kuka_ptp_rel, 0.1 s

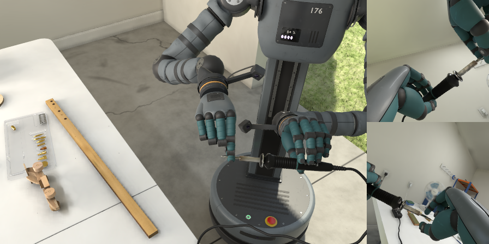R joints 34 40 -27 120 17 -49 44, 560 -127 238, 67 28 -69, 70 7 71, 8, tips 15 31 125, 16 63 125, 7 44 74, -10 40 66, -22 39 59. L joints 41 12 -71 94 101 79 -92, 544 8 237, 98 19 -9, -9 1 -100, 15, tips 16 -31 124, 21 -61 126, 4 -61 126, -11 -59 121, -28 -57 109. Torso joints 636. Camera 1064 -104 771, -73 -17 -67, -22 98 0

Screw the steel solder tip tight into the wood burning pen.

R: GRIP(7.5)
L: GRIP(0.8)
